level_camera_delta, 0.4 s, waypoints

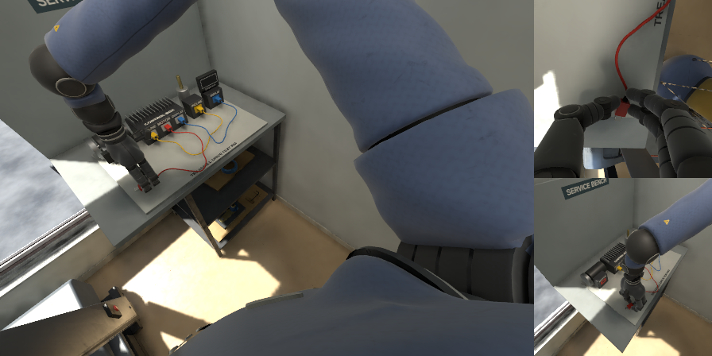R -390 536 402, 1 100 -5, 77 -4 -64, 8, tips 0 -15 174, 15 13 176, -15 18 178. Base. Camera 598, 0 79 61, 100 0 0

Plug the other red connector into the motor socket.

R471484532494548497492t500527485i500481491m500474488 B500500500
